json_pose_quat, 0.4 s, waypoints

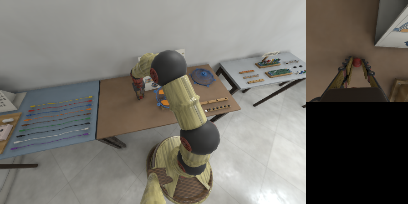R 574 214 23, 0 0 -100, 26 -97 0, 30. Base. Camera 44 184 791, 51 -8 -86, -15 -99 0
{"arm": {"position": [0.574, 0.214, 0.023], "rotation": [0.001, -0.991, -0.131, 0.001], "gripper": 0.030}, "base": [0.000, 0.000, 0.000]}

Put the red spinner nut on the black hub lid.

{"arm": {"position": [0.566, 0.197, 0.106], "rotation": [0.002, -0.941, -0.338, -0.002], "gripper": 0.000}}
